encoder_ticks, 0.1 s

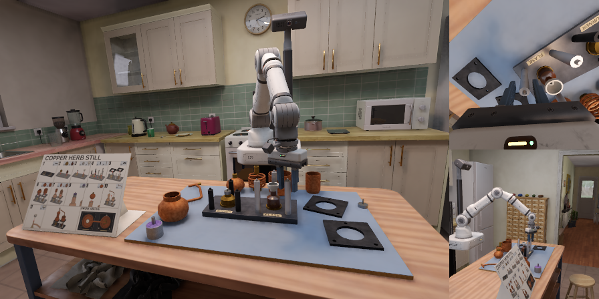R joints -15 46 83 2 52 -138, 654 171 128, -3 2 -100, -47 -88 -1, 35. Torso joints 583. Base. Camera 1360 196 402, -93 -30 -20, -29 95 -7
1873,2568,2997,2073,2643,477,35,583,0,0,2048

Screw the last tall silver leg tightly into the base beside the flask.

1867,2563,3011,2049,2618,254,35,583,0,0,2048
